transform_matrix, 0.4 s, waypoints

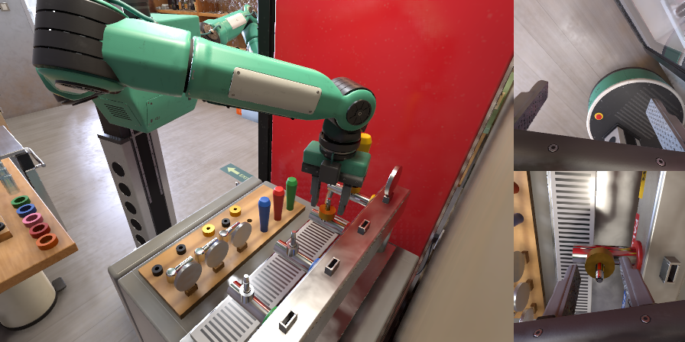R 698 -191 1063, -1 0 -100, 100 -1 -1, 44. L 246 481 832, 1 -1 -100, 48 -88 1, 110. Base. Camera 780 -648 1431, -39 74 -55, 88 47 -1
right matrix: 0.011 1.000 -0.005 0.698 1.000 -0.011 -0.001 -0.191 -0.001 -0.005 -1.000 1.063; gripper: 0.044
left matrix: 0.877 0.481 0.007 0.246 0.481 -0.877 -0.008 0.481 0.002 0.010 -1.000 0.832; gripper: 0.110
base: 0.000 0.000 0.000

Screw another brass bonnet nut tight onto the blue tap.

right matrix: -0.670 0.742 -0.004 0.659 0.742 0.670 -0.005 -0.181 -0.001 -0.006 -1.000 1.104
left matrix: 0.877 0.481 0.008 0.245 0.481 -0.877 -0.008 0.481 0.003 0.011 -1.000 0.832
